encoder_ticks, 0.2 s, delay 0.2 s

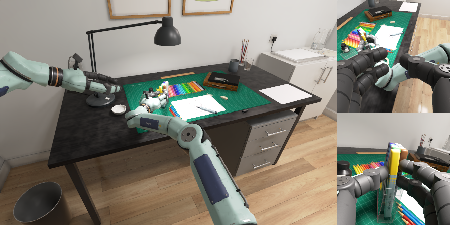R joints 7 77 38 51 53 -92 34, 966 -305 115, 72 -69 -1, -68 -71 17, 14, tips 0 -20 177, 15 18 178, -15 14 178. L joints 4 32 27 74 11 58 4, 709 -38 332, 27 -86 -44, -95 -32 4, 18, tips 0 21 176, 15 -19 178, -15 -19 178. Torso joints 283. Camera 53 -29 646, 77 -27 -57, -33 -94 0
2126,2920,2485,2626,2651,1002,2437,14,0,-20,177,15,18,178,-15,14,178,2095,2416,2358,2892,2172,2707,2093,18,0,21,176,15,-19,178,-15,-19,178,283

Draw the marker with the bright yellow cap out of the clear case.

2124,2911,2488,2628,2656,1003,2429,0,0,-13,175,15,13,177,-15,12,177,2095,2415,2358,2892,2172,2706,2093,18,0,21,176,15,-20,178,-15,-20,178,283
